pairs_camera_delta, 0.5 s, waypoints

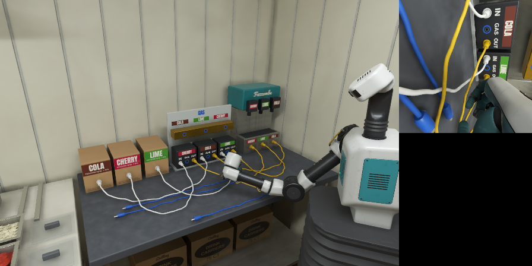R 234 215 1453, 65 52 56, -47 -30 83, 11, tips 17 28 106, 17 66 108, 6 43 74, -10 40 66, -22 39 59. Base. Camera 753, 0 -94 -35

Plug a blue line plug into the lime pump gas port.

position x=-1 y=+13 z=+6 rotation rx=+0.1 ry=-0.4 rz=-0.2 grip=+1 thumb thumb_x=+1 thumb_y=+0 thumb_z=+0 index index_x=+1 index_y=+1 index_z=-1 middle middle_x=+0 middle_y=+0 middle_z=-1 ring ring_x=+0 ring_y=+0 ring_z=+0 little little_x=+1 little_y=+0 little_z=-1 | base forward=+0 left=+0 turn_left=+0.0
